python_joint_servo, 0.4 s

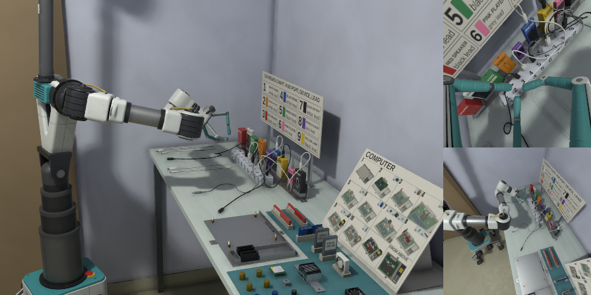R joints 80 35 -91 108 27 -98 -97, 734 -190 114, 65 -40 -65, -70 1 -71, 23, tips 0 -18 167, 16 9 168, -15 9 168. Torso joints 292. Base. Camera -624 -1906 796, 58 76 -31, 80 -60 1
arm.servo_j([1.401, 0.607, -1.588, 1.883, 0.477, -1.714, -1.692])
arm.gripper.move(0.023)
arm.move_thumb(0.000, -0.018, 0.167)
arm.move_index(0.016, 0.009, 0.168)
arm.move_middle(-0.015, 0.009, 0.168)
torso.move(0.292)
base.move(0.000, 0.000, 0.000)

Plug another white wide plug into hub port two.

arm.servo_j([1.411, 0.633, -1.433, 1.950, 0.859, -1.770, -1.787])
arm.move_thumb(0.000, -0.018, 0.168)
arm.move_index(0.015, 0.010, 0.168)
arm.move_middle(-0.016, 0.009, 0.167)
